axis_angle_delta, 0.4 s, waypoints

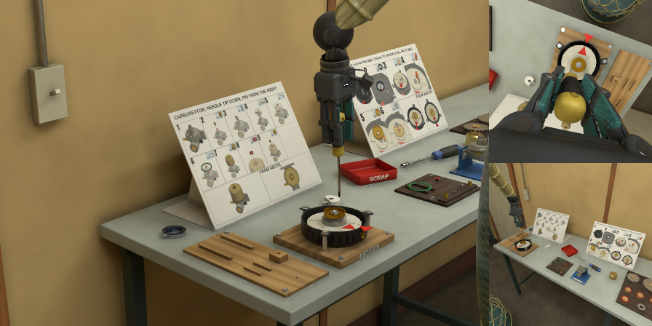R 623 -170 258, -4 -8 -100, 6 100 -8, 30. Camera -315 1297 809, 60 -73 -34, -77 -63 -1

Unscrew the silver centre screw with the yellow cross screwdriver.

position: -0.9 1.5 -1.1; rotation: 0.16 -0.13 -0.98 22.9; gripper: 0.0
